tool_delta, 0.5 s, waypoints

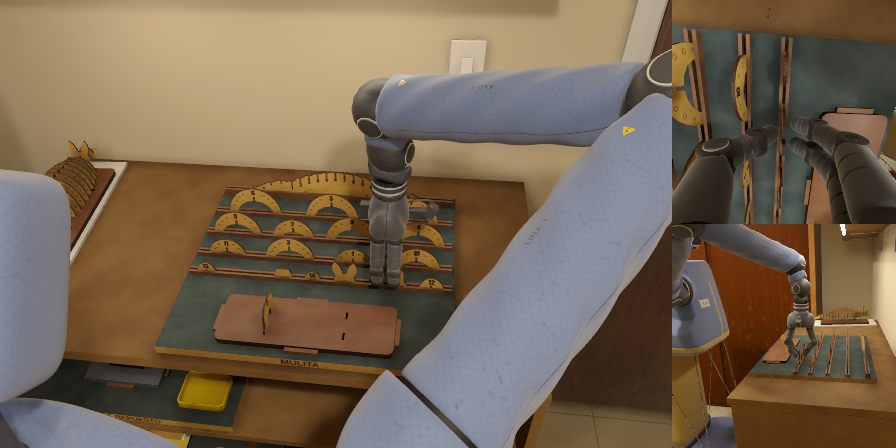R 64 840 848, -1 100 -5, -15 -5 -99, 13, tips 0 -18 176, 15 17 178, -15 17 178. Base. Camera 905, -2 65 76, 100 4 0

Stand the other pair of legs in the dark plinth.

R501499500500500500487t500507500i500493500m500491500 B500500500
